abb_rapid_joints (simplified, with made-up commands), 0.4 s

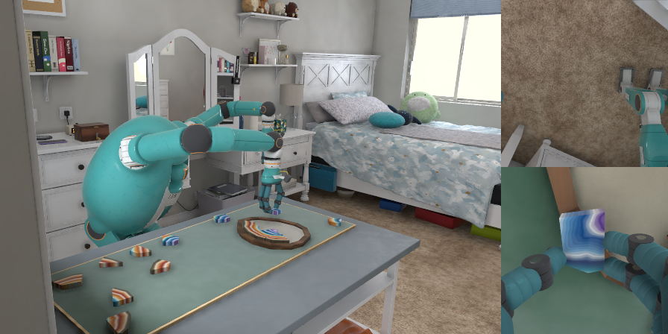R joints 130 59 -93 90 -78 83 -5, 572 -157 63, 4 -7 -100, -48 -88 4, 27, tips 0 -23 145, 12 21 146, -12 21 147. L joints 58 106 -16 112 -73 95 -57, 428 406 110, 0 0 -100, 0 -100 0, 126, tips 0 75 145, 12 -74 147, -12 -74 147. Torso joints 343. Base. Camera 844 -1557 575, -24 94 -25, 97 25 2
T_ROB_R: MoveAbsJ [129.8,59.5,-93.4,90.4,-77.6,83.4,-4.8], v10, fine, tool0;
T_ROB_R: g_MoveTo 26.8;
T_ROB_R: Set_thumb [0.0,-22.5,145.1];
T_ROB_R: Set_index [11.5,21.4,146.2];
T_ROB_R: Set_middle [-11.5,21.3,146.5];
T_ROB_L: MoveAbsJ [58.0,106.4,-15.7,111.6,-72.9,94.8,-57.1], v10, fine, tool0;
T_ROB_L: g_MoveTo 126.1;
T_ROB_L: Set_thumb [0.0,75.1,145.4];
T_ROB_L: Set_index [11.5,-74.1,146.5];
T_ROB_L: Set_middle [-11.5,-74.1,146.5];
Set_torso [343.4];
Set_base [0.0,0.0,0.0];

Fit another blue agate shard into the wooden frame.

T_ROB_R: MoveAbsJ [126.7,69.9,-91.8,94.7,-81.7,85.5,-56.2], v300, fine, tool0;
T_ROB_R: g_MoveTo 12.2;
T_ROB_R: Set_thumb [0.0,-11.7,141.9];
T_ROB_R: Set_index [11.5,14.6,144.1];
T_ROB_R: Set_middle [-11.5,12.8,144.2];
Set_base [0.2,0.1,0.0];
